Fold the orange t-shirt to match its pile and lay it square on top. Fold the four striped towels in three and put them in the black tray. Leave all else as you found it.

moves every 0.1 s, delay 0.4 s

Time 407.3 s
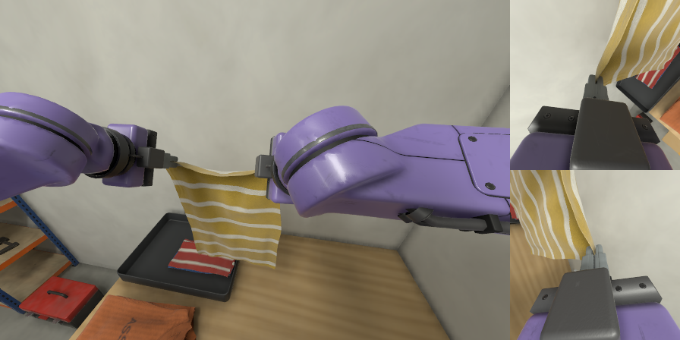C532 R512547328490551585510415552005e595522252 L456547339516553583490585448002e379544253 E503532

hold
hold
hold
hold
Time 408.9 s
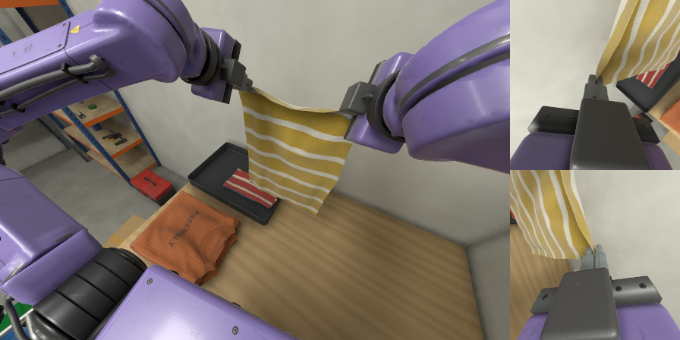C548 R543541321518551584527415546005e598517222 L494541349542553574474585454002e393538292 E522548

hold
hold
hold
hold
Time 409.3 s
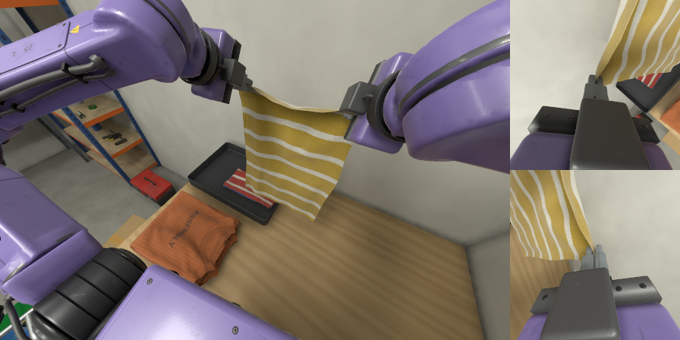C548 R543541321518551584527415546005e598517222 L494541349542553574474585454002e393538292 E522548

hold
hold
hold
hold
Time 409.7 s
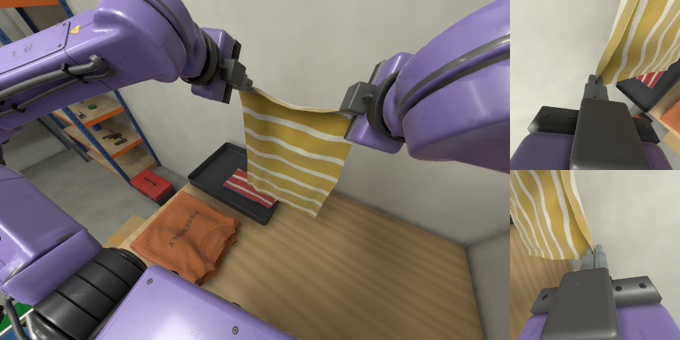C548 R543541321518551584527415546005e598517222 L494541349542553574474585454002e393538292 E522548

hold
hold
hold
hold
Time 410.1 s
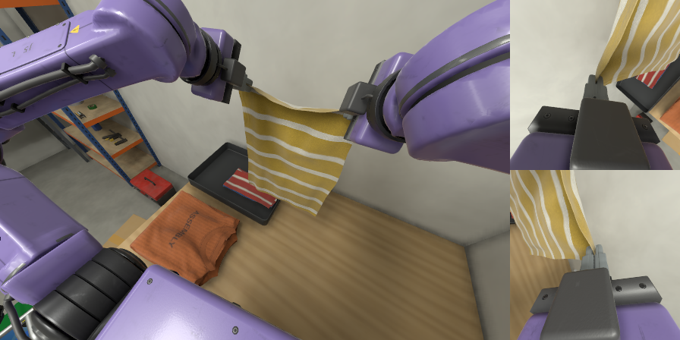C548 R543541321518551584527415546005e598517222 L494541349542553574474585454002e393538292 E522548

hold
hold
hold
hold
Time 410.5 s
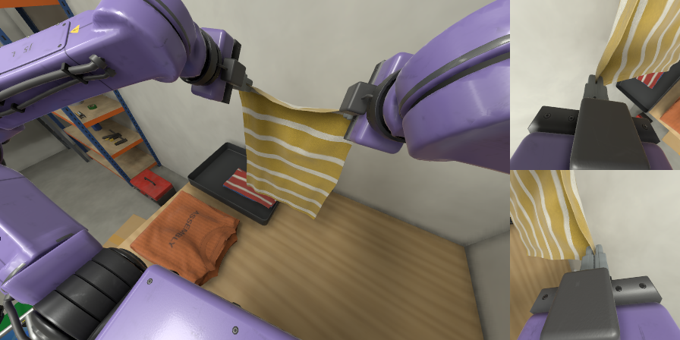C548 R543541321518551584527415546005e598517222 L494541349542553574474585454002e393538292 E522548

hold
hold
hold
hold
hold
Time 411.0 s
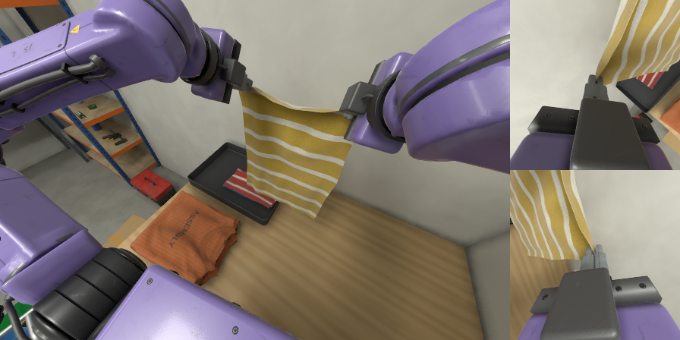C548 R543541321518551584527415546005e598517222 L494541349542553574474585454002e393538292 E522548

hold
R499501504 L499501504
R499502508e501503511 L498502508e500505506
R498503515e502505519 L497503515e501509511
R497505521501500500500e499504522 L497505521e502512514
R496507526501500499500e494502522 L496506527499500500500e502513515
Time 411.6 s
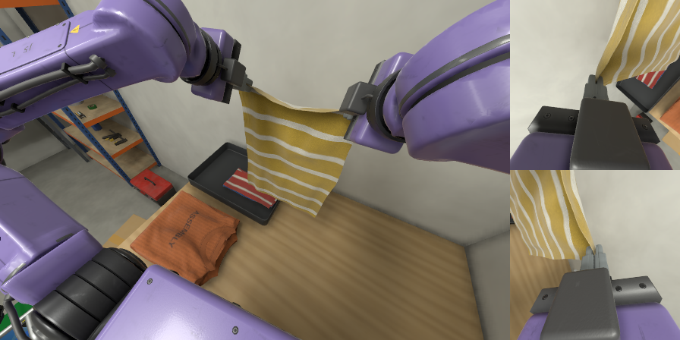C548 R543541321518551584527415546005e598517222 L494541349542553574474585454002e393538292 E522548

R495507528502500499500e491501522 L495507530e502514515
R494507529 L494506530499500501500e503513514
R494506529 L494506530e503510512
R495506530501500499500 L495506530
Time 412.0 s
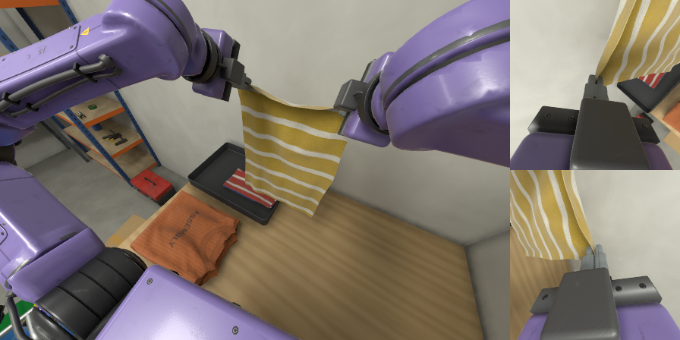C548 R542543327519551584527415546005e597518230 L493543355542553573474585454002e393542297 E522548

R496507530502500499500 L495507531500501500500
R496507530 L495507531
R495507529 L494507531499500500500
R495506529501500499500 L495506530
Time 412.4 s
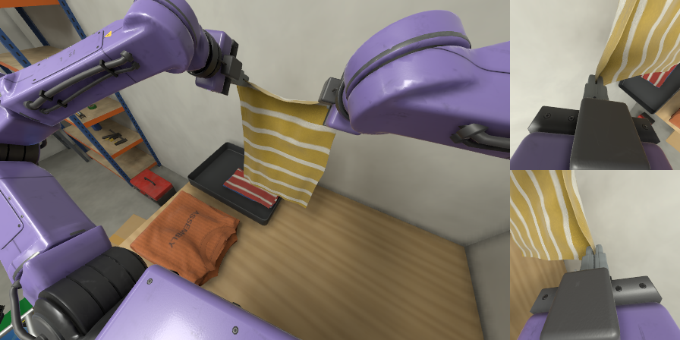C548 R540545338519550585526414544005e593518238 L491545366542555573473584453002e395546302 E522548

R495507529502500499500 L495506530
R495506529 L495506530500500501500
R495506530502500499500 L495506530
R495507530 L495506530
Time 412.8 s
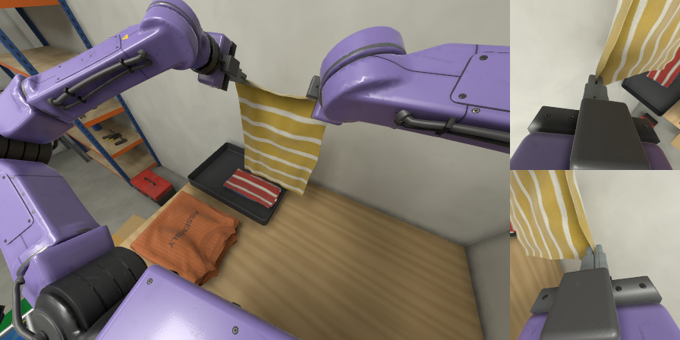C548 R539548348520548585525413543005e589519244 L489547376542555572472583452002e396547303 E522548

R495507530 L495507531499500500500
R495507529502500500500 L494507531
R495506529 L494506531
R496506529502500499500 L495506530500501501500
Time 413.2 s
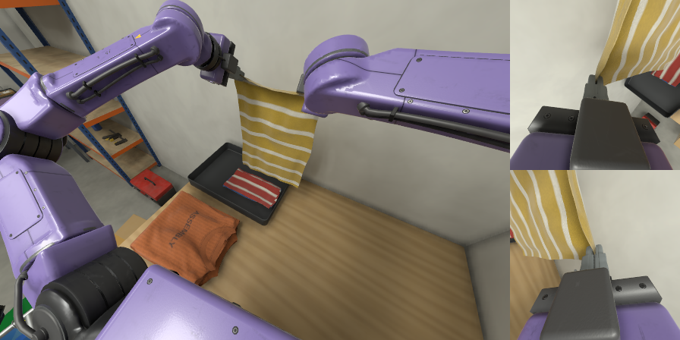C548 R536551361521547586524412542005e582522254 L487550389541556571472583451002e399548307 E522548

R495506529e486516521 L495506530
R495506530502500499500 L495506530
R495507529 L495506530499500500500
R496506527 L496506527
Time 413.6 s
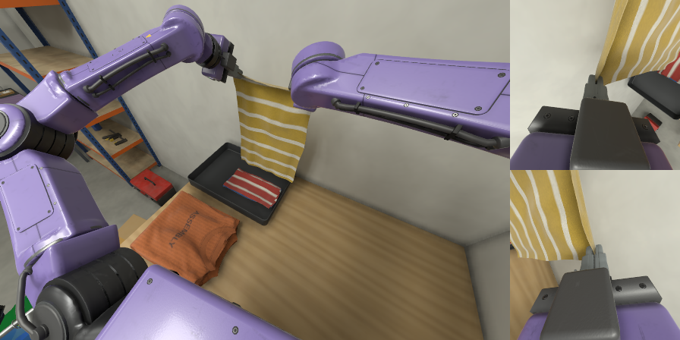C548 R534553372521545587524412540005e576526261 L485553401542557571471582450002e403548310 E522548

R496505523501500499500 L496505524
R497504518 L497503518
R497502512 L497502513
R499501506501500500500
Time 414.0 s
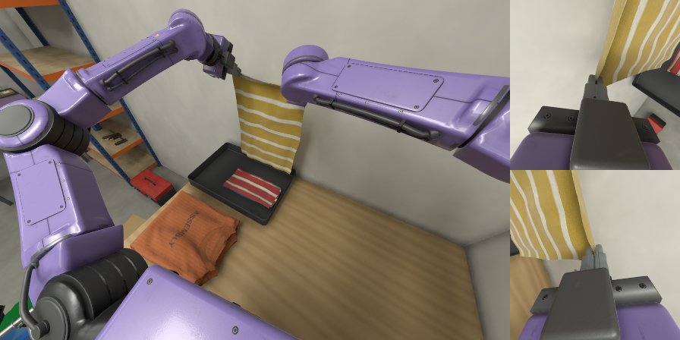C548 R533556382522544587523411539005e572531267 L483555411542558570470581450002e407548313 E522548

hold
L501499499500500501500
hold
hold
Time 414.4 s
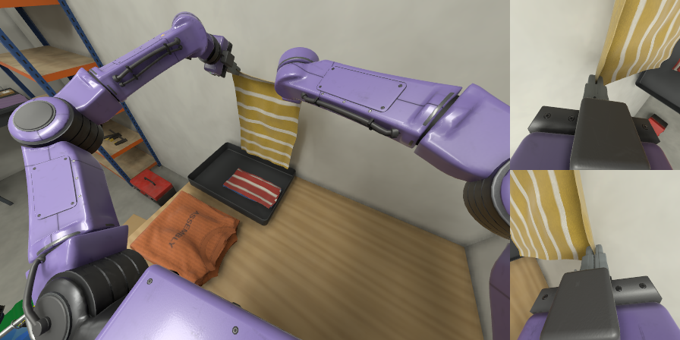C548 R531557389522543587522410539005e566535271 L482557419542559569470581450002e411548316 E522548

L500500500
hold
R500502500e502505501 L500502500
R500508500e502510501 L500508500e499510501
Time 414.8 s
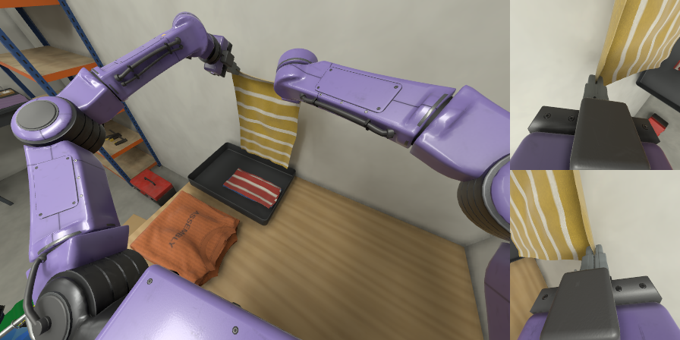C548 R531557390522543588522410538005e566536272 L482557419541559570470581450002e412548316 E522548

R501516500e501516500 L500517500e499518500
R501524500e501521499 L500525500e498523500
R500528500e501524500 L500528500e498525499
R500527500e501524500 L500527500e498524500
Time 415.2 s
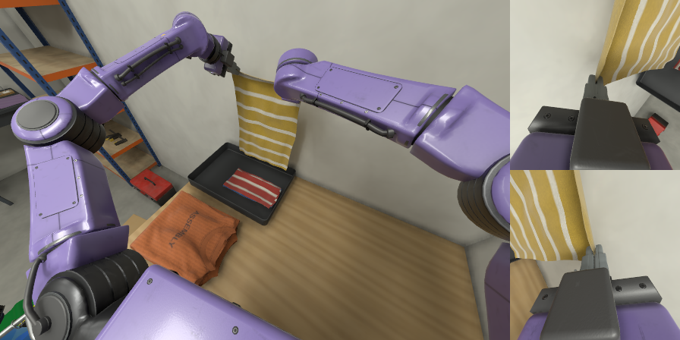C548 R531558390522543588522410538005e566537272 L482557419541559570470581450002e412549316 E522548

R500523500e500522500 L500523500e500523500
R500520499e500521499 L500520499e500522500
R500521499e500522499 L500520499e500522500
R500521499e500522499 L500521499e500522499
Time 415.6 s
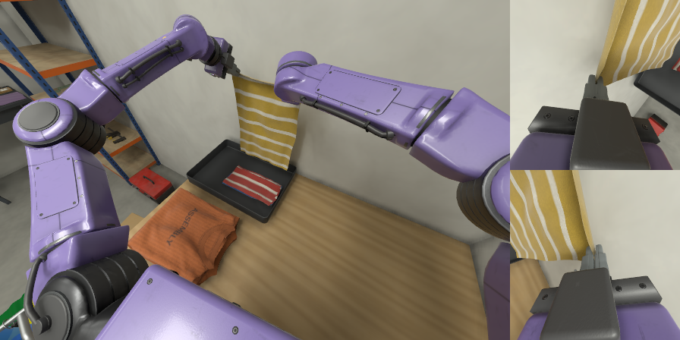C548 R531559390522543588522410538005e566536272 L482558419541559570470581450002e411549316 E522548

R500522500e500523500 L500522500e500523500
R500520500e500522500 L500520500e501522500
R500515500e500521499 L500515500e502520500
hold
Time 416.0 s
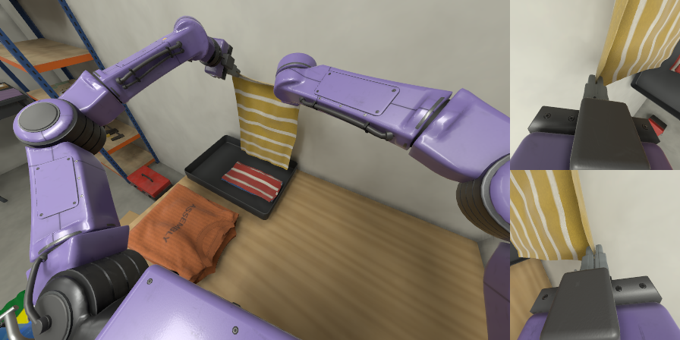C548 R531559390522543588522410538005e566536272 L482558419541559570470581450002e411549316 E522548

hold
hold
hold
hold
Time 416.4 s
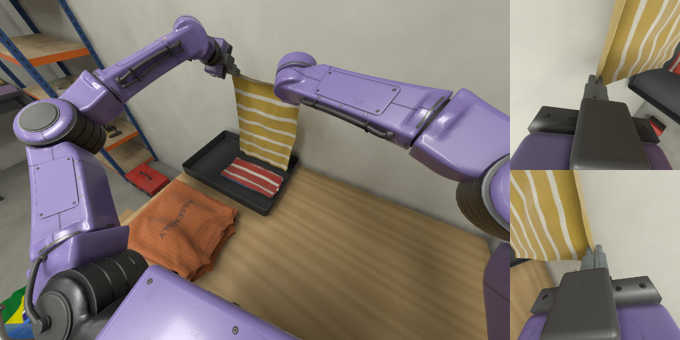C548 R531558390522543588522410538005e566536272 L482558419541559569470581449002e411549316 E522548

hold
hold
hold
hold
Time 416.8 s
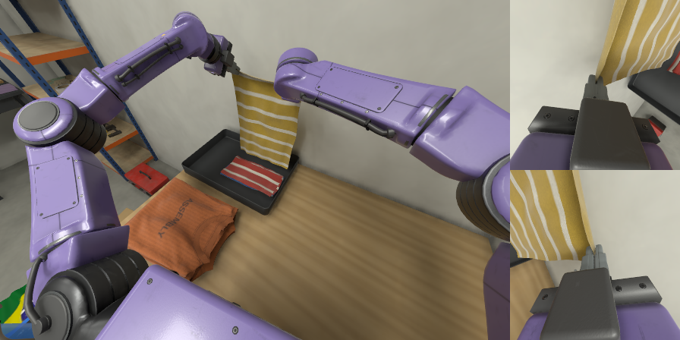C548 R531557390522542588522410538005e566536272 L482556419541559570470581450002e412549317 E522548

hold
hold
hold
hold
hold
